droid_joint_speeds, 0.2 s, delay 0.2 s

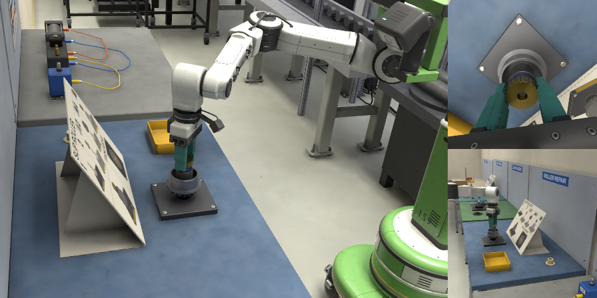R joints 31 97 -99 86 97 -81 94, 939 41 126, 0 0 -100, 65 76 0, 42. Torso joints 405. Base. Camera 1286 1125 816, -33 -80 -49, -94 34 8

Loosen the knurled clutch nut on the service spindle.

[0.01, -0.04, 0.08, -0.01, -0.05, -0.07, -2.22, 0.66, -0.011, 0.000, 0.000, 0.00]
